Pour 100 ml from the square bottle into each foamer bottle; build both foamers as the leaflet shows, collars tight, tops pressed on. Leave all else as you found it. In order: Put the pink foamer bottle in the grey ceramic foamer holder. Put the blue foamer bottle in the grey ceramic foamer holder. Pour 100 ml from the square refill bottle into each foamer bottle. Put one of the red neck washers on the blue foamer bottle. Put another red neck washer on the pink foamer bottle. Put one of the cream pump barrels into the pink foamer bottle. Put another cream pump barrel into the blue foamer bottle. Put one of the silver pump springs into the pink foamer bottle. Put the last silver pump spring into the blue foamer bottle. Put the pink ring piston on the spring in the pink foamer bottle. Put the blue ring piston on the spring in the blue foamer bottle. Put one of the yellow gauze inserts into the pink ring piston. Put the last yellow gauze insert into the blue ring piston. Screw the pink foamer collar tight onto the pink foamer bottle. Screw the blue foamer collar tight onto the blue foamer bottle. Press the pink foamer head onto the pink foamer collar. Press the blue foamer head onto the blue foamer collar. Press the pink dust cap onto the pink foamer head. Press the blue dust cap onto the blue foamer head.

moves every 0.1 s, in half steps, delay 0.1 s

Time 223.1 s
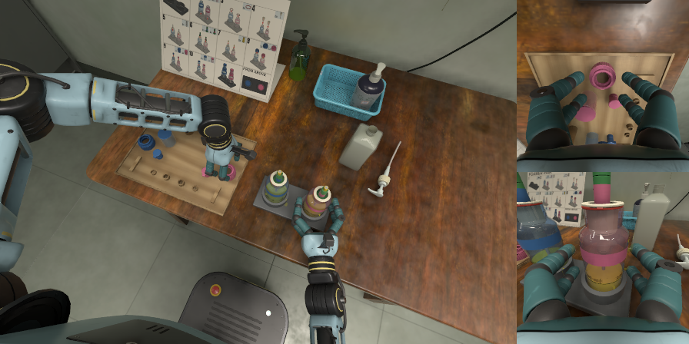C565 R540659299502510599600500498073t518455631i519544631m481544631r481456631e535636170 L479661328500600500464500407049t519533631i519467631m481467631r481532631e413574308

hold
hold
L501498498
hold
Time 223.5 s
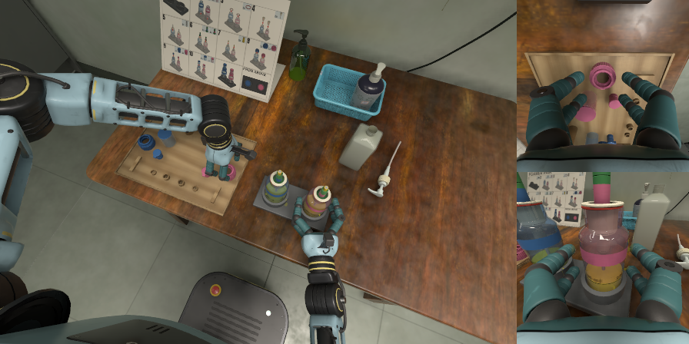C565 R540659299502510599600500498073t518455631i519544631m481544631r481456631e535636170 L479661328500600500464500407049t519533631i519467631m481467631r481532631e413574308

hold
Rt500512500i500489500m500489500r500512500 L502514499500498500500t500499500
L499528498i500501500m500501500r500499500
Rt500512500i500489500m500489500r500512500 L499538498t500496499i500507499m500507499r500493499
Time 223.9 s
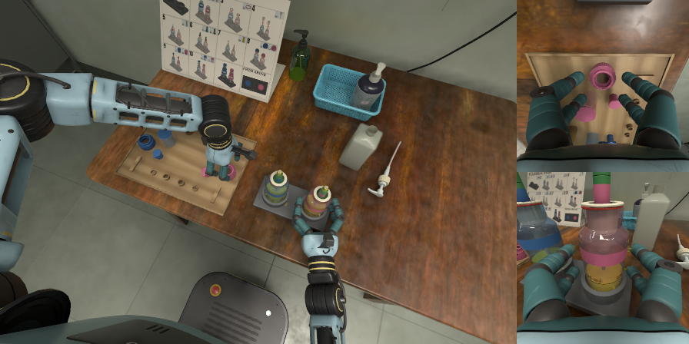C565 R540659299502510599600500498063t518461631i519540632m481540631r481460631e535636170 L480662328500600500464500407049t519533631i519467631m481467631r481532631e413575309

Rt500503500i500493500m500497500 L499540498t500499500i500501500m500501500r500499500
Rt500509498i500485497m500485497r500514497 L499540498
Rt500520495i500469492m500469492r500530492 L499536498i500498500m500498500
Rt500528491i500458484m500458484r500540484 L499524498
